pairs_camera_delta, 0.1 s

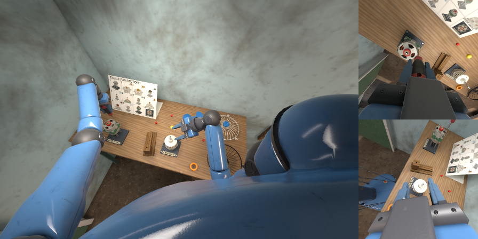R -15 73 696, -69 35 64, -25 -94 24, 50. L -447 -58 811, 0 54 84, 98 -15 9, 31. Base. Camera 1752, 0 -54 -84

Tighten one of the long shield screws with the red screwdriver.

R: position x=+0 y=+0 z=+1 | L: position x=+0 y=+1 z=+3 rotation rx=+0.0 ry=+15.9 rz=+24.9 grip=-31 | base forward=+0 left=+0 turn_left=+0.0
